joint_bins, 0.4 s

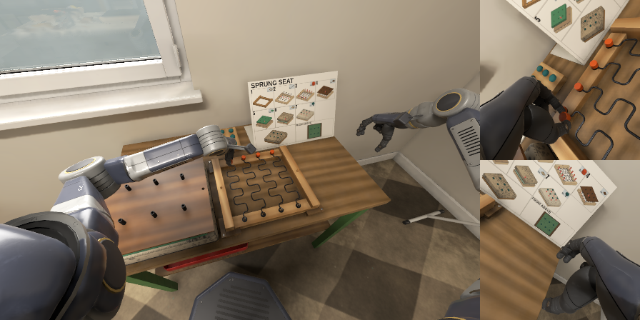R joints 48 80 -68 53 84 -68 -26, 654 -354 171, 0 0 -100, 90 43 0, 72, tips 15 3 125, 23 90 126, 6 91 126, -10 40 66, -21 39 60. L joints 43 67 -88 101 36 -75 59, 535 139 84, 0 0 -100, -100 -1 0, 5, tips 16 -32 124, 16 -59 125, 7 -45 63, -10 -43 56, -22 -42 51. Torso joints 513. Base. Head 11 50. Camera 110 14 610, 63 13 -77, 19 -98 0

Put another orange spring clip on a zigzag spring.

128 128 128 128 128 128 128 193 128 128 128 128 128 128 128 128 128 128 128 128 128 128 128 82 124 126 135 115 107 156 0 128 128 128 128 128 128 128 128 128 128 128 128 128 128 128 129 128 128 128 128 128
